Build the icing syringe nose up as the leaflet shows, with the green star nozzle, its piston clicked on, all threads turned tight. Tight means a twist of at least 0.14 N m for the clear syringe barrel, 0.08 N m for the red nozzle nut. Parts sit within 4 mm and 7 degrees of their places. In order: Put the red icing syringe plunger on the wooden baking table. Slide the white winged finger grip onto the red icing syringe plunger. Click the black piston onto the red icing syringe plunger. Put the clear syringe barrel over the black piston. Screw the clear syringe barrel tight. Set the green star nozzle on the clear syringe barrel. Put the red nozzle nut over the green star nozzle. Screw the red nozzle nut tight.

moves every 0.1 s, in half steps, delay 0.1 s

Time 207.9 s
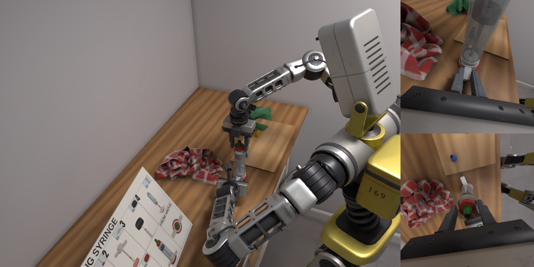C538 R521718502500600500597500477046e588646524 L519753493524553581596500472017e500701380

R500500500500392500500
R498498501500390500500
R498500501499390498500
R500500500499392498500
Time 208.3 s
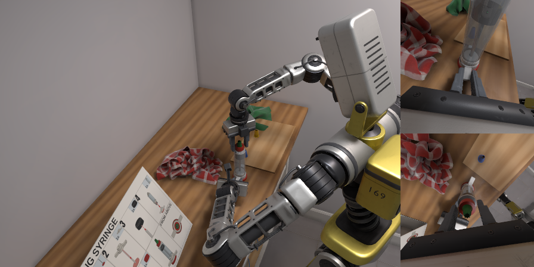C538 R521717502500600500583500556046e588650526 L519753493524553581596500472017e500701380

R501500497500392500500
R500500500498390501500
R500502500498390501500
R500500500500392500500
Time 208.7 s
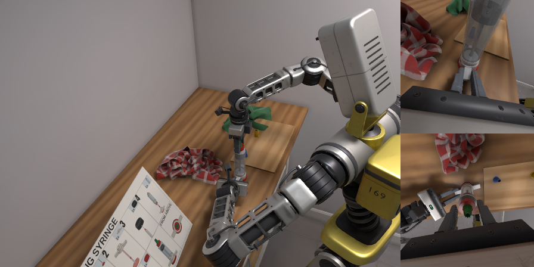C538 R521717502500600500514500599046e588653527 L519753493524553581596500472017e500701380

R500500500500392500500
R500500500500390500500e502506503
R499502503500390500500
R500502500500392500500
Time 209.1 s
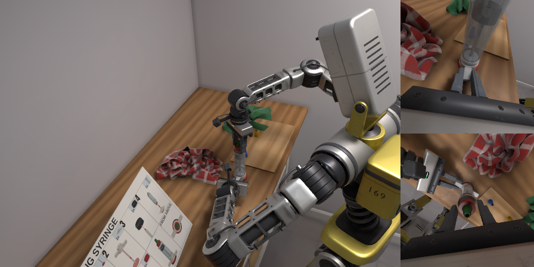C538 R521717502500600500437500577046e588655528 L519753493524553581596500472017e500701380

R499500498499392498500
R500500500499390498500
R500500500498390501500
R500500500498392501500
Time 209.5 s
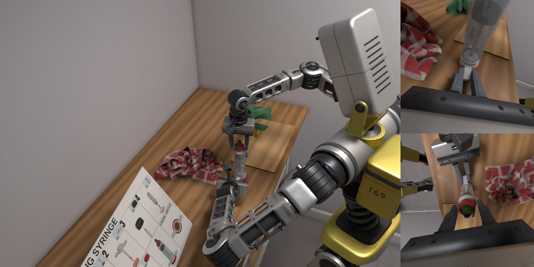C538 R521718502500600500400500506046e588658528 L519753493524553581596500472017e500701380

R500500500500398500500
R500500500500436500500
R500500500500478500500
hold
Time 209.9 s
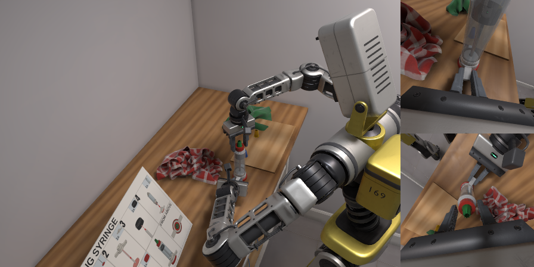C538 R521717502500600500414500449046e588659529 L519753493524553581596500472017e500701380

R500500500500500500481
hold
hold
hold
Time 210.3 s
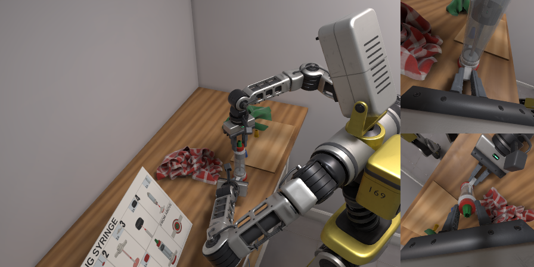C538 R521717502500600500414500449035e588659529 L519753493524553581596500472017e500701380

R500500500500508500500
R500500500500546500500
R500500500500588500500
R500500500500606500500e501486497
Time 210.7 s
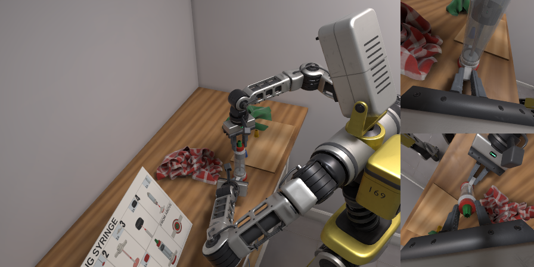C538 R521717502500600500402500481035e588659529 L519753493524553581596500472017e500701380

R500500500500608500500
R499502498500610500500
R499500498500610500500
R500500500500608500500
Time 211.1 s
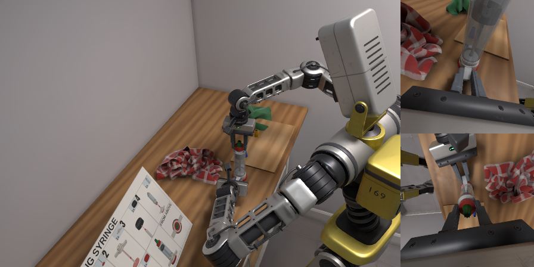C538 R521718502500600500414500551035e588656528 L519753493524553581596500472017e500701380

R500500500500608500500
R500500500500610500500
R500500500500610500500
R498500501500610500500
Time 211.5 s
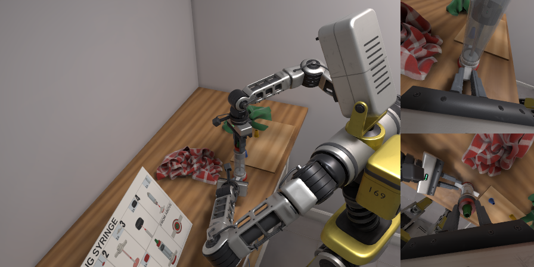C538 R521718502500600500479500598035e588654527 L519753493524553581596500472017e500701380

R498500501502610499500e497482490
R500500500502608499500
R500500500501608502500
R500500500501610502500
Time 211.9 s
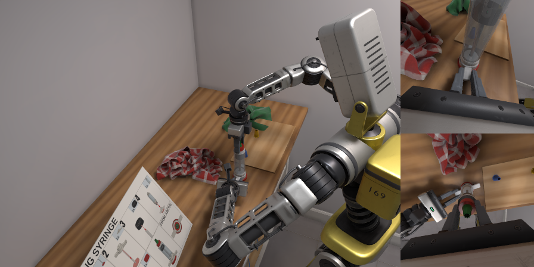C538 R521718502500600500558500582035e588651526 L519753493524553581596500472017e500701380

R498500501500610500500
R498500501500608500500
R500500500502608499500
R500500500502610499500
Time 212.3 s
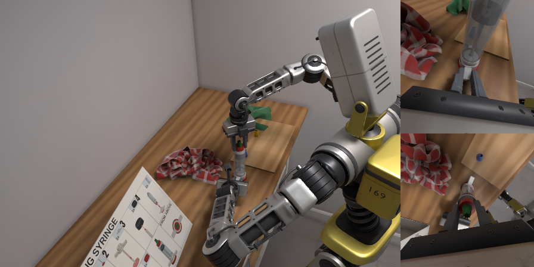C538 R521718502500600500599500512035e588648525 L519753493524553581596500472017e500701380

R500500500500610500500
R500500500501610502500
R500500500500602500500
R498500501500562500500
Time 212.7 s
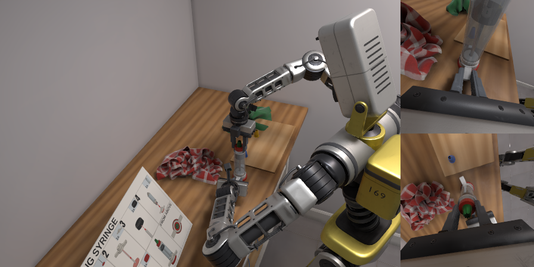C538 R521718502500600500576500435035e588644523 L519753493524553581596500472017e500701380

R498500501500522500500
R500500500
hold
R500500500500498500511
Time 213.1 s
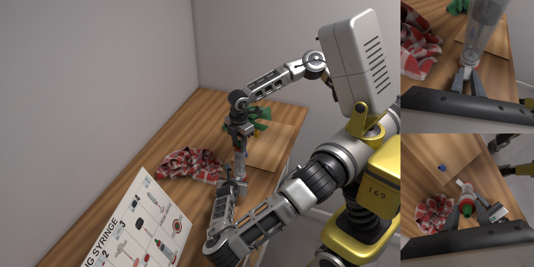C538 R521718502500600500563500422035e588644522 L519753493524553581596500472017e500701380

hold
R500500500500500500500
hold
R500500500500492500500
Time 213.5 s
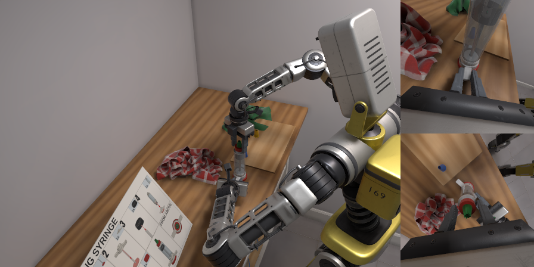C538 R521718502500600500563500422046e588644522 L519753493524553581596500472017e500701380

R500500500500454500500
R500500500500414500500
R500500500500394500500
R500502500500390500500
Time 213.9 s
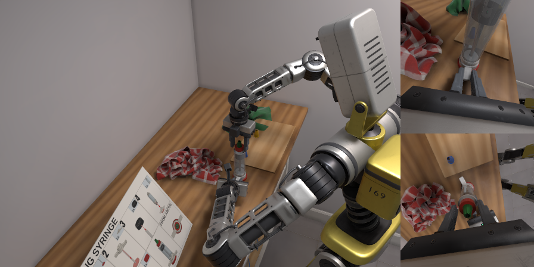C538 R521718502500600500594500467046e588647524 L519753493524553581596500472017e500701380

R500500500500392500500
R500500500500392500500e500508504
R500500500500390500500
R500500500500390500500
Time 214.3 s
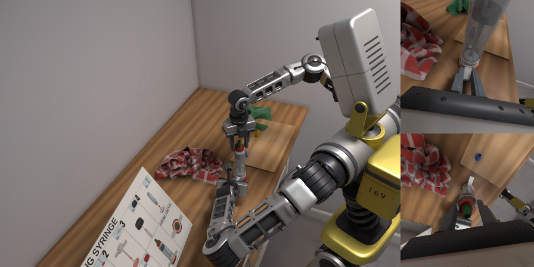C538 R521718502500600500588500547046e588649525 L519753493524553581596500472017e500701380

R500502500500392500500
R500500500499392498500
R500500500499390498500
R500500500498390501500
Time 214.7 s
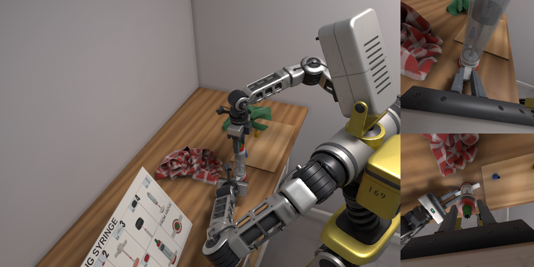C538 R521718502501600500525500597046e588653527 L519753493524553581596500472017e500701380

R500500500498392501500
R500500500500392500500
R500500500500390500500
R500500500500390500500
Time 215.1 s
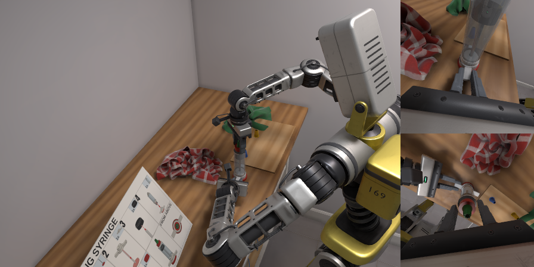C538 R521718502500600500445500584046e588655528 L519753493524553581596500472017e500701380

R500502500500392500500
R500500500500392500500
R500500500499390498500
R500500500499390498500
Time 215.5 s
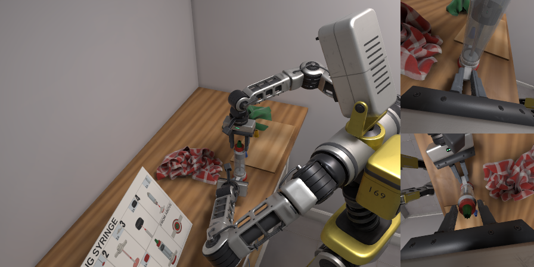C538 R521718502500600500401500516046e588658528 L519753493524553581596500472017e500701380

R500502500498390501500
R500500500498398501500
R500500500500438500500
hold
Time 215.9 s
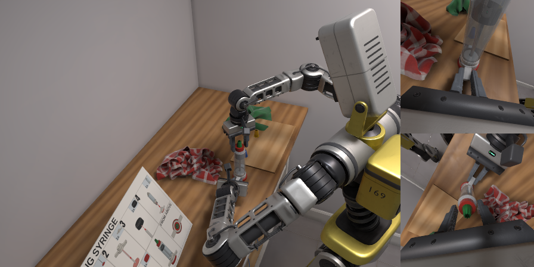C538 R521718502500600500413500450046e588660529 L519753493524553581596500472017e500701380

R500500500500496500500
R500500500500500500481
hold
hold
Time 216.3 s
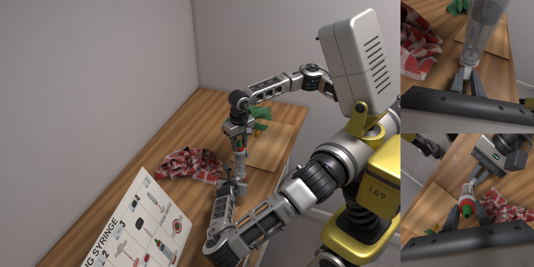C538 R521718502500600500414500449035e588660529 L519753493524553581596500472017e500701380

hold
R500500500500508500500
R500500500500546500500e498488497
R500500500500586500500
R500500500500604500500
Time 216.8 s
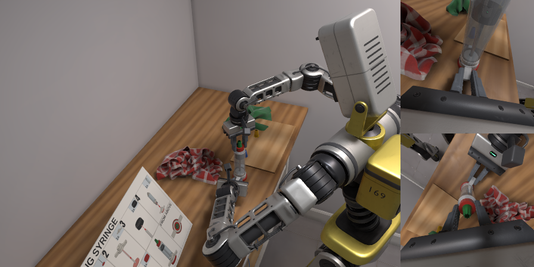C538 R521718502500600500404500471035e588658528 L519753493524553581596500472017e500701380

R500500500500608500500
R500500500500610500500
R500500500500610500500
R500500500500610500500
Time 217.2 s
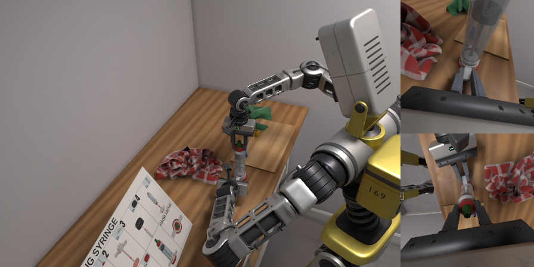C538 R521718502500600500414500551035e588656528 L519753493524553581596500472017e500701380

R498500501500610500500
R498500501502608499500
R500500500502608499500
R500500500501610502500
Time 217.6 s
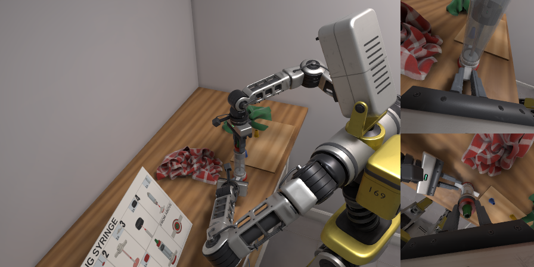C538 R521718502501600500479500598035e588654527 L519753493524553581596500472017e500701380

R500500500501610502500
R498500501500610500500e498482492
R498500501502608499500
R500500500502608499500
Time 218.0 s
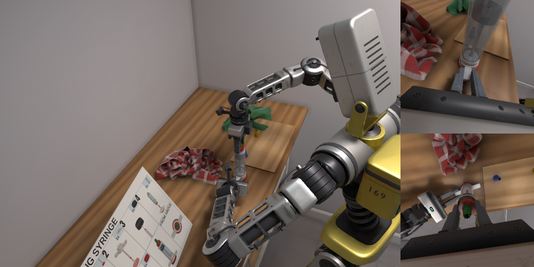C538 R521718502500600500558500581035e588651526 L519753493524553581596500472017e500701380

R500500500501610502500
R500500500501610502500
R500500500500610500500
R498500501500608500500
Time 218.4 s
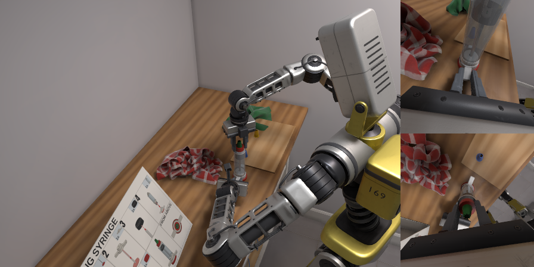C538 R521718502500600500600500501035e588648525 L519753493524553581596500472017e500701380

R498500501500608500500
R500500500500610500500
R500500500500602500500
R500500500500562500500
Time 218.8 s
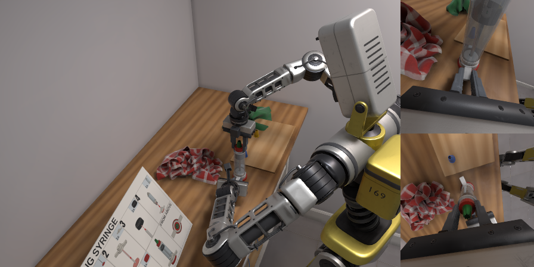C538 R521718502500600500576500435035e588645523 L519753493524553581596500472017e500701380

R500500500500522500500
hold
hold
R500500500500500500511
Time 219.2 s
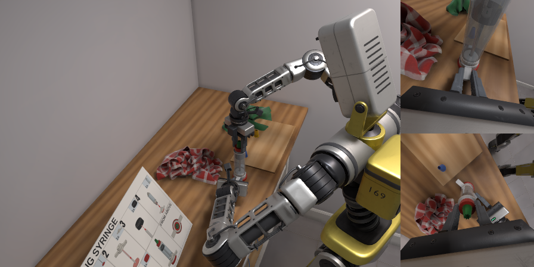C538 R521718502500600500563500422035e588644523 L519753493524553581596500472017e500701380

hold
hold
hold
R500500500500492500500
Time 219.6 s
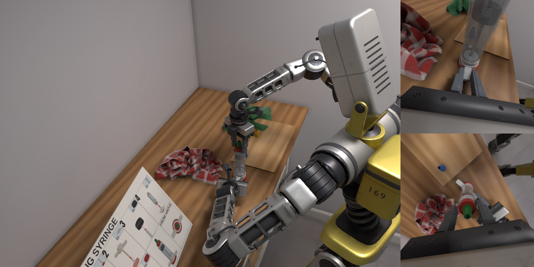C538 R521718502500600500563500422046e588644522 L519753493524553581596500472017e500701380

R500500500500454500500
R500500500500412500500
R500500500500394500500
R500502500500392500500
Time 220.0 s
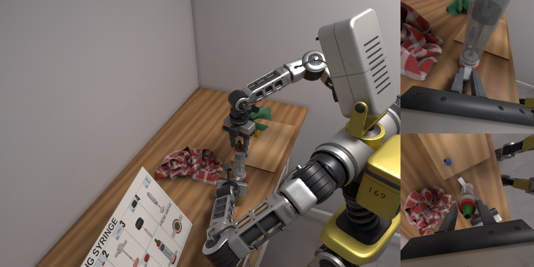C538 R521718502500600500590500457046e588647524 L519753493524553581596500472017e500701380

R500500500500392500500
R500500500500390500500
R500500500500390500500
R500502500500390500500
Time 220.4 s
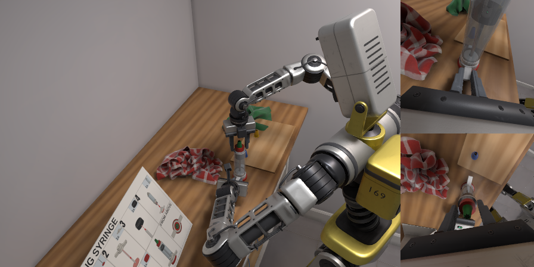C538 R521718502500600500593500538046e588651526 L519753493524553581596500472017e500701380

R500500500500392500500
R500500500499392498500
R500500500500390500500
R500500500500390500500e502506503
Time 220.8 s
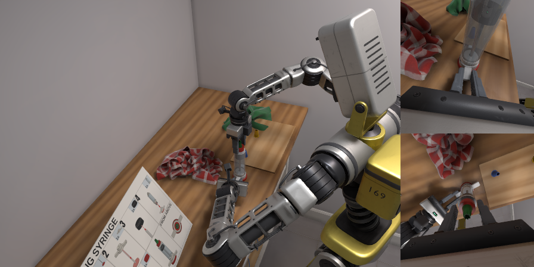C538 R521718502500600500535500594046e588654527 L519753493524553581596500472017e500701380

R500500500500392500500
R500500500499392498500
R500500500497390499500
R498500501498390501500
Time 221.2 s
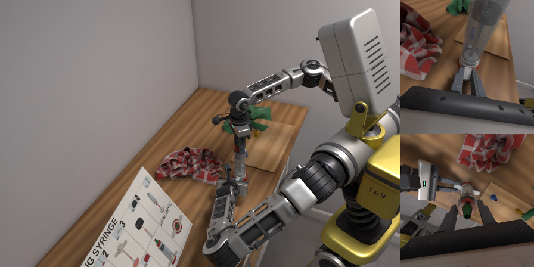C538 R521718502501600500454500589046e588656528 L519753493524553581596500472017e500701380

R500502500500392500500
R500500500500392500500
R500500500500390500500
R500500500500390500500
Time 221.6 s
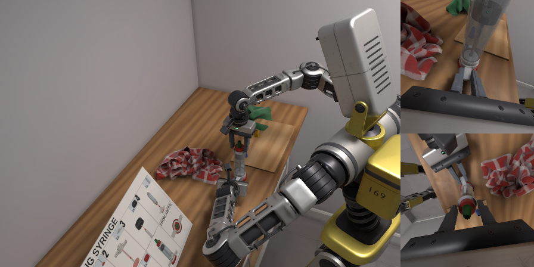C538 R521718502500600500404500526046e588658528 L519753493524553581596500472017e500701380

R500500500499392498500
R500500500499392498500
R500500500498390501500
R500502500498390501500
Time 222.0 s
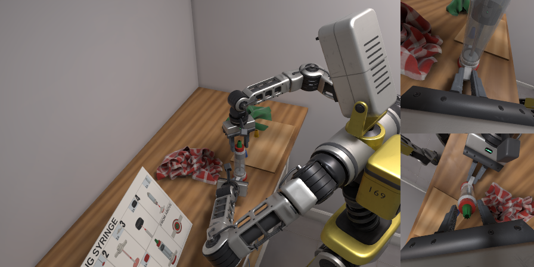C538 R521718502500600500415500447046e588660529 L519753493524553581596500472017e500701380

R500502500500392500500
R499500498500392500500
R500500500500390500500
R500500500500398500500
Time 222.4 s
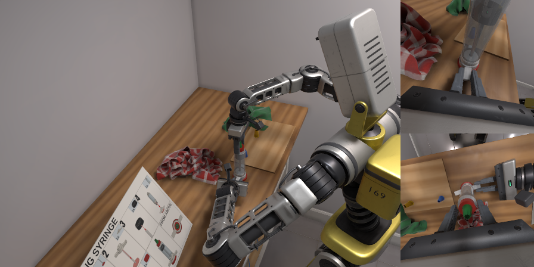C538 R521718502500600500482500402046e588662529 L519753493524553581596500472017e500701380

R500500500500436500500
hold
hold
hold
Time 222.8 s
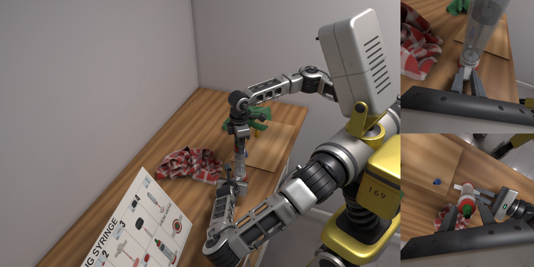C538 R521718502500600500521500402046e588662529 L519753493524553581596500472017e500701380

R500500500500500500481
hold
hold
hold
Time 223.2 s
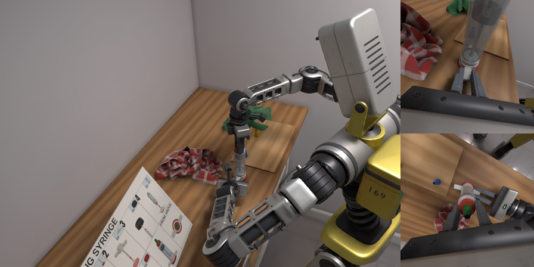C538 R521718502500600500521500402035e588662529 L519753493524553581596500472017e500701380

R500500500500524500500e499492498
R500500500500566500500
R500500500500594500500
R500500500500602500500
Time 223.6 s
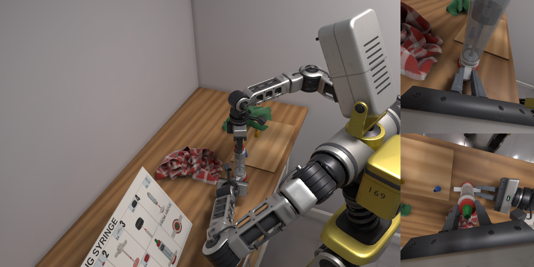C538 R521719502500600500479500402035e588661529 L519753493524553581596500472017e500701380

R500500500500602500500
R500500500500602500500
R500500500500604500500
R500500500500604500500
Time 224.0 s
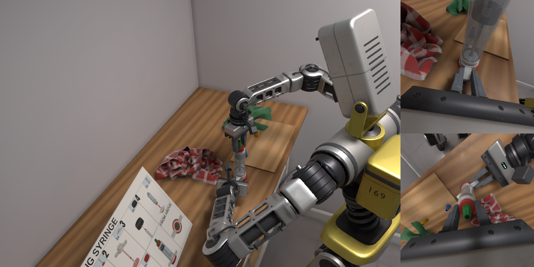C538 R521719502500600500416500446035e588660529 L519753493524553581596500472017e500701380

R500500500500602500500
R500500500500602500500
R500500500500604500500
R500500500500604500500e501484497
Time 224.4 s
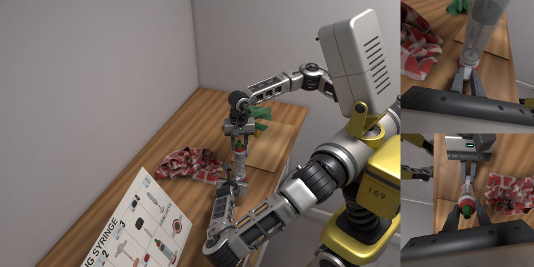C538 R521719502500600500402500521035e588659529 L519753493524553581596500472017e500701380

R500500500502604499500
R500500500502602499500
R500500500500602500500
R500500500501604502500
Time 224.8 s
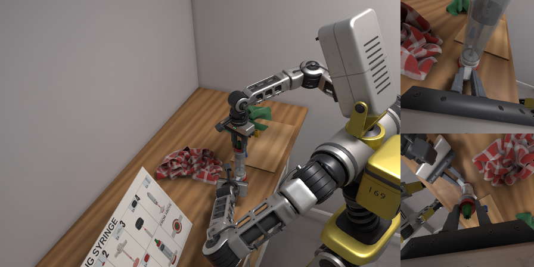C538 R521719502500600500445500584035e588656528 L519753493524553581596500472017e500701380

R500500500500604500500
R498500501500602500500
R498500501502602499500
R500500500502604499500
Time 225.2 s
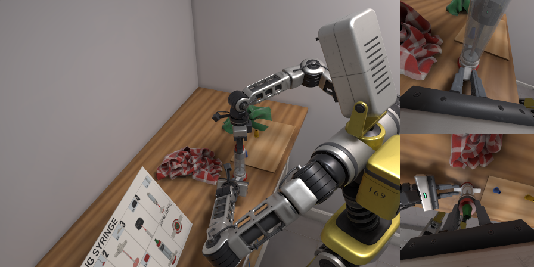C538 R521719502501600500520500598035e588654527 L519753493524553581596500472017e500701380

R500500500501604502500
R500500500501604502500
R498500501500604500500
R498500501502602499500
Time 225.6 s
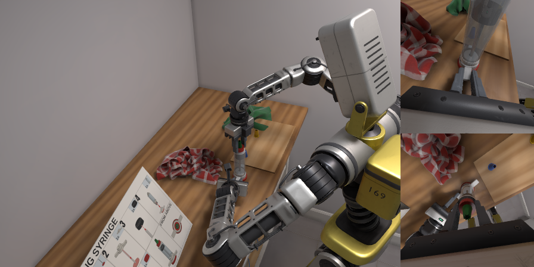C538 R521719502500600500584500555035e588652526 L519753493524553581596500472017e500701380

R500500500502602499500e499480489
R500500500500604500500
R500500500500596500500
R498500501501582502500
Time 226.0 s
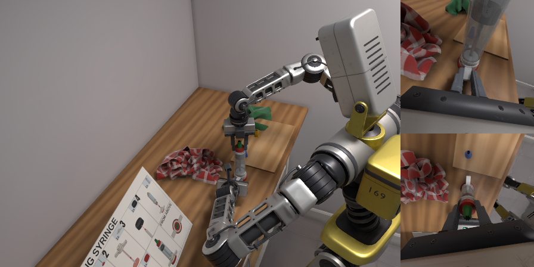C538 R522719502501600500599499483036e588648524 L519753493525553581596500471017e500701380

R497500499501556502500
R500500500500526500500
hold
hold
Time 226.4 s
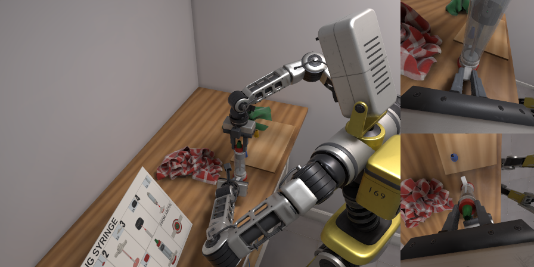C538 R521719502500600500591500459035e588647524 L519753493525553581596500471017e500701380

hold
R498500501500502500519 L497500499500498500527
hold
hold
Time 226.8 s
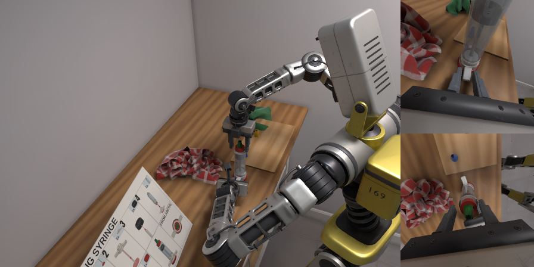C538 R521719502500600500591500459054e588647524 L519753493524553581596500472044e500701380

hold
R501494497 L497496495
R501484497 L497490486
R502466499 L492476470
